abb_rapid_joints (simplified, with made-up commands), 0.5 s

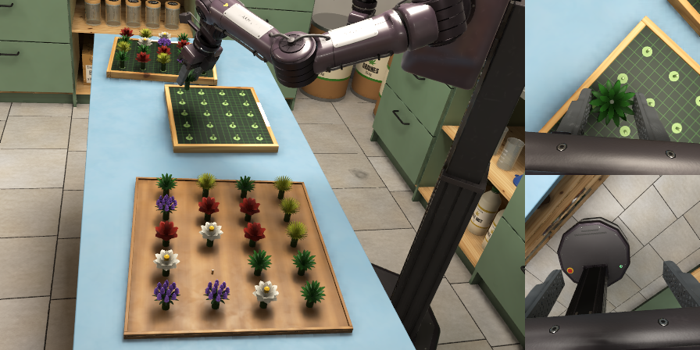R joints 148 26 -146 143 -39 16 -172, 308 -155 205, 0 0 -100, 0 -100 0, 110. L joints 61 32 -57 70 -68 -33 92, 666 182 120, 41 -11 -91, -26 -97 0, 45. Torso joints 848. Base. Camera -7 1368 780, 27 -77 -57, -90 -42 14
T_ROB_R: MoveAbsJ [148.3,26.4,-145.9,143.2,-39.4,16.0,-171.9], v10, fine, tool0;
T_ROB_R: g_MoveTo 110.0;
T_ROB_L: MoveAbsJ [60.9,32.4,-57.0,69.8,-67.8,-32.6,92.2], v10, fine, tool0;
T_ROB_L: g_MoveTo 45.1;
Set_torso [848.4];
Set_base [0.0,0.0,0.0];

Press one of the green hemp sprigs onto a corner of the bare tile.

T_ROB_R: MoveAbsJ [148.4,26.5,-145.8,143.3,-39.4,16.1,-171.8], v10, fine, tool0;
T_ROB_L: MoveAbsJ [67.7,16.0,-59.7,48.6,-62.8,-34.0,87.0], v200, fine, tool0;
T_ROB_L: g_MoveTo 32.3;
Set_base [0.0,-0.1,0.0];
